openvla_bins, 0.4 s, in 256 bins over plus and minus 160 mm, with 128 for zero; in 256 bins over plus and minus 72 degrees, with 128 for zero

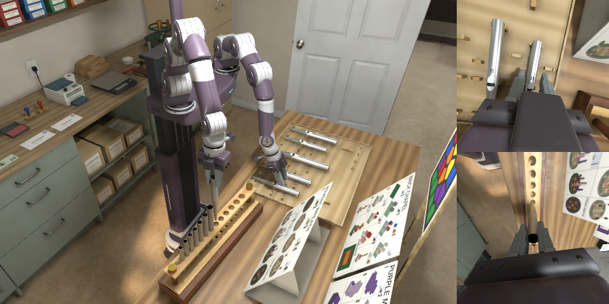R -47 97 1125, -2 81 59, 90 27 -34, 22. L 248 127 1531, 37 83 42, -49 55 -67, 33. Base. Camera 1147, 0 -77 -63

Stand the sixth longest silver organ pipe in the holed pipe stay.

128 137 134 128 128 128 25 127 136 134 128 128 128 89 128 128 128
